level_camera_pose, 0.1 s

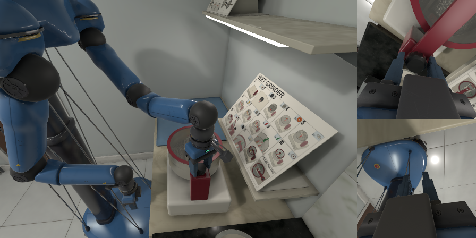R -237 774 386, -1 100 0, 8 0 -100, 26. L 58 475 354, 1 100 0, 85 0 52, 48. Base. Camera 758, -2 59 80, 100 4 0
R441693346499600500508500400026 L515619339501600500585500552048 B500500500

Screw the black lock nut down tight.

L515619338501600500585500553048
